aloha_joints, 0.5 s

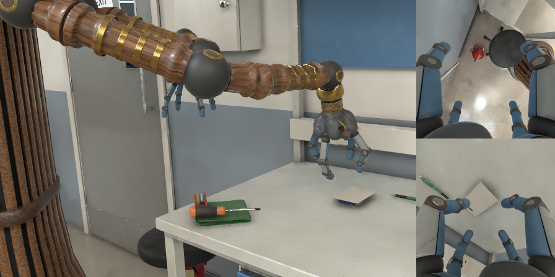R joints 15 64 -76 58 63 -72 -95, 873 -11 123, 17 18 -97, -72 70 1, 101, tips 0 -60 179, 60 0 179, 0 61 179, -60 0 179. L joints -22 69 95 128 -70 -99 13, 415 526 228, 0 0 -100, 47 -88 0, 195, tips 0 110 179, 110 0 179, 0 -110 179, -110 0 179. Torso joints 450. Camera 490 -1359 531, 0 98 -22, 100 -1 -6
[-0.391, 1.202, 1.664, 2.242, -1.219, -1.730, 0.221, 1.00, 0.000, 0.110, 0.179, 0.110, 0.000, 0.179, 0.000, -0.110, 0.179, -0.110, 0.000, 0.179, 0.256, 1.122, -1.335, 1.012, 1.095, -1.263, -1.659, 0.52, 0.000, -0.060, 0.179, 0.060, 0.000, 0.179, 0.000, 0.061, 0.179, -0.060, 0.000, 0.179, 0.450]

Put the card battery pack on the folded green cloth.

[-0.390, 1.202, 1.664, 2.242, -1.220, -1.731, 0.220, 1.00, 0.000, 0.110, 0.179, 0.110, 0.000, 0.179, 0.000, -0.110, 0.179, -0.110, 0.000, 0.179, 0.186, 1.133, -1.302, 0.850, 1.111, -1.191, -1.741, 0.52, 0.000, -0.060, 0.178, 0.060, 0.000, 0.179, 0.000, 0.061, 0.179, -0.060, 0.000, 0.179, 0.449]
